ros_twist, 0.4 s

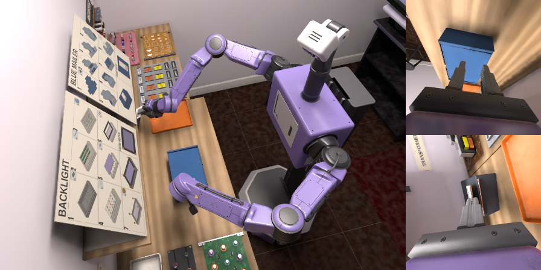R 718 -355 116, 72 -44 -53, -53 13 -84, 0. L 579 126 152, -1 -42 -91, 100 -1 0, 35. Base. Camera 556 615 1184, -8 -57 -82, -97 23 -6

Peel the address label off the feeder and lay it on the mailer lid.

right_twist: {linear: {x: -0.042, y: 0.011, z: 0.074}, angular: {x: 0.04, y: 0.14, z: 0.00}}
right_gripper: {position: 0.000}
left_twist: {linear: {x: 0.000, y: 0.000, z: 0.000}, angular: {x: 0.00, y: 0.00, z: 0.00}}
left_gripper: {position: 0.035}
cmd_vel: {linear: {x: 0.000, y: 0.000}, angular: {z: 0.000}}
